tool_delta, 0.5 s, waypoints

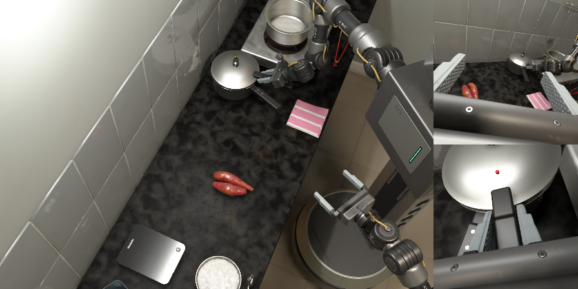R 230 1699 1294, -73 61 30, 37 0 93, 32. L 381 1353 620, -60 10 80, 80 -4 60, 110. Camera 2666, 2 87 49, 100 -2 0

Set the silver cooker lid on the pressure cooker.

R504495498499496502554 L499499500500500500500
